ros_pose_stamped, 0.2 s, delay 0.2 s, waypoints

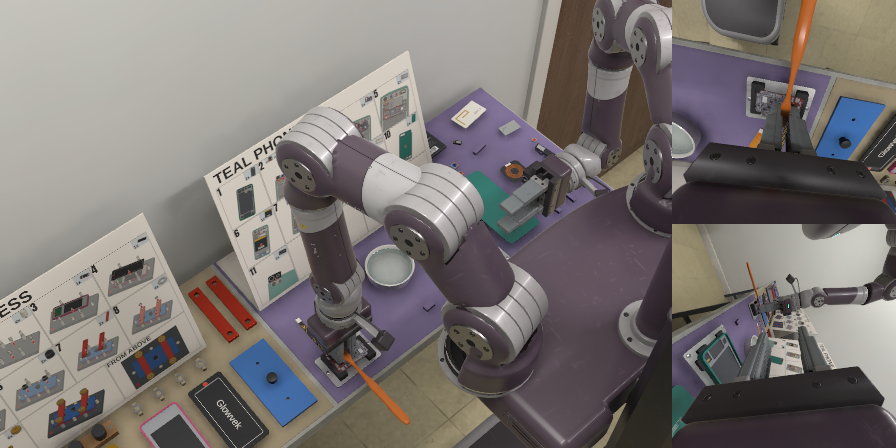R 272 -93 134, 0 100 -1, 1 1 100, 40. L 302 250 36, 1 0 -100, 0 100 0, 12. Base. Camera -296 679 1401, 48 -35 -81, -63 -77 -4
right_pose: {position: {x: 0.2716, y: -0.0933, z: 0.1345}, orientation: {x: -0.002, y: -0.709, z: -0.705, w: 0.004}}
right_gripper: {position: 0.0398}
left_pose: {position: {x: 0.3022, y: 0.2500, z: 0.0363}, orientation: {x: 0.001, y: 1.000, z: 0.001, w: 0.003}}
left_gripper: {position: 0.0118}
base: {forward: 0.0000, left: 0.0000, turn_left: 0.000}

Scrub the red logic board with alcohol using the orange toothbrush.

right_pose: {position: {x: 0.2717, y: -0.0929, z: 0.1342}, orientation: {x: -0.001, y: -0.709, z: -0.706, w: 0.003}}
left_pose: {position: {x: 0.3028, y: 0.2555, z: 0.0336}, orientation: {x: 0.001, y: 1.000, z: 0.001, w: -0.003}}
left_gripper: {position: 0.0000}
base: {forward: 0.0009, left: 0.0001, turn_left: 0.000}
